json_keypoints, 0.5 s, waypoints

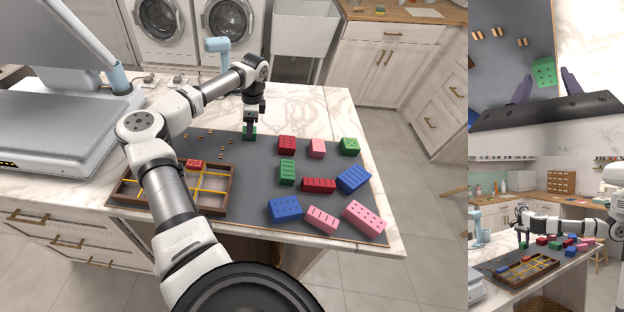R 836 45 933, 0 0 -100, 100 7 0, 57. Base. Head 9 49. Camera 247 12 1451, 65 10 -75, 15 -99 0
{"arm": {"points": [835.5, 44.4, 1053.3, 797.4, 41.8, 933.3, 874.1, 47.5, 933.4]}, "base": [0.0, 0.0, 0.000], "head": [0.150, 0.849]}

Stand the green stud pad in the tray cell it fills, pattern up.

{"arm": {"points": [835.3, 45.1, 1047.1, 824.2, 43.6, 927.1, 847.1, 45.5, 927.1]}, "base": [-0.3, -0.3, 0.000]}
